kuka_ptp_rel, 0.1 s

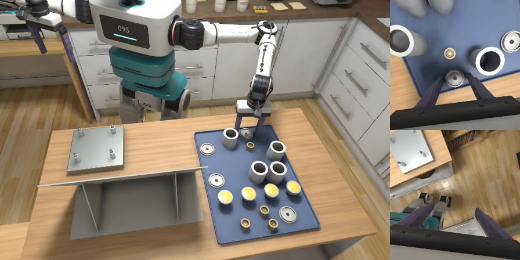R joints 111 69 -72 136 -56 109 -106, 259 -259 232, 0 0 -100, 0 -100 0, 128. L joints 96 128 -103 122 82 -85 17, 171 546 18, 0 0 -100, 38 -92 0, 75. Torso joints 365. Base. Camera 928 560 837, -63 -20 -75, -35 93 5

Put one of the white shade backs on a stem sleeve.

L: PTP_REL {A1 -0.02, A2 -0.02, A3 0.06, A4 -0.02, A5 0.04, A6 -0.07, A7 -0.01}
L: GRIP(48.4)
